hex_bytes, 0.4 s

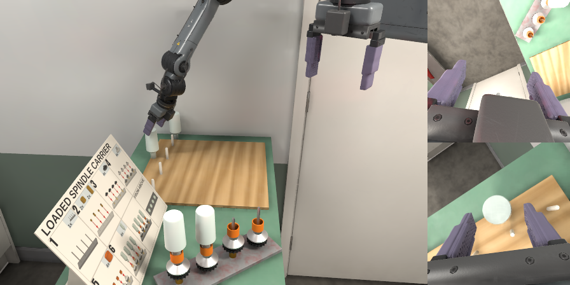R -236 587 1218, -43 87 24, 47 -1 88, 72. L 220 200 619, 0 100 0, -73 0 69, 94. Base. Camera 738, -1 47 88, 100 1 0

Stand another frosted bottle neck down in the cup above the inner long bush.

8097F89678008008003D3800800800800800800000800800800
